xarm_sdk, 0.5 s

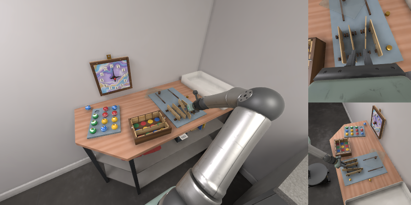R 494 -439 101, 65 -9 -75, -14 -99 0, 22. Camera 8 109 704, 69 -37 -62, -47 -88 0
arm.set_servo_cartesian([493.9, -439.4, 101.0, 179.9, -41.2, -7.7])
arm.set_gripper_position(169)

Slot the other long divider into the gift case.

arm.set_servo_cartesian([492.5, -459.6, 79.8, 180.1, -44.0, -13.8])
